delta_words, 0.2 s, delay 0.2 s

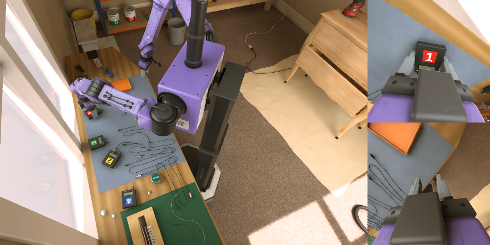R -200 965 1028, -16 99 6, 36 0 93, 40. L -499 1062 787, 0 100 0, -67 0 74, 64. Base. Camera 1860, 4 82 56, 100 -5 0

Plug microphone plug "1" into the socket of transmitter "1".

R left 6 down 3 near 13 ccw 3 L right 1 up 7 away 1 tipaway 0 close 10 B500500500
